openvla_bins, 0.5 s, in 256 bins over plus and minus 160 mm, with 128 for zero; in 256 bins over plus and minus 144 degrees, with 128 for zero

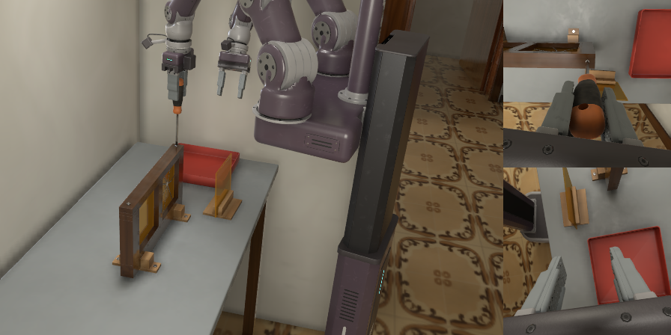R -68 -232 1864, -16 99 2, -98 -16 15, 54. L -206 -205 1654, -8 89 44, 37 -38 85, 33. Base. Camera 928, 8 -89 -44

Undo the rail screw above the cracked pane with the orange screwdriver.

128 128 128 128 128 128 148 130 128 127 133 81 104 0 128 128 128
